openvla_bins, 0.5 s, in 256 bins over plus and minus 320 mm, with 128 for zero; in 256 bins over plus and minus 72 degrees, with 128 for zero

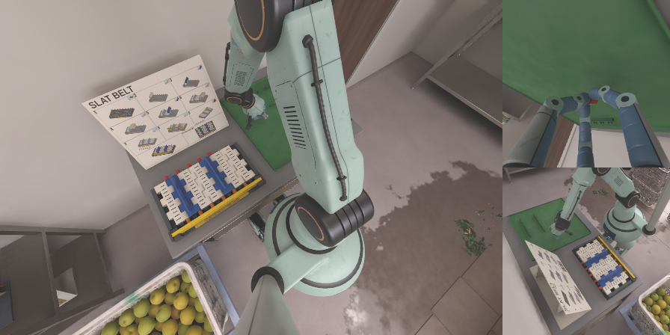R 51 -245 778, 41 4 91, -70 -63 34, 3, tips 0 -2 143, 13 5 145, -13 5 145. Base. Head -34 68. Camera 1481, 0 -38 -92

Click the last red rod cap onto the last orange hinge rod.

128 130 128 143 110 214 0 128 128 128 128 128 128 128 128 128 128 128 128 128 128
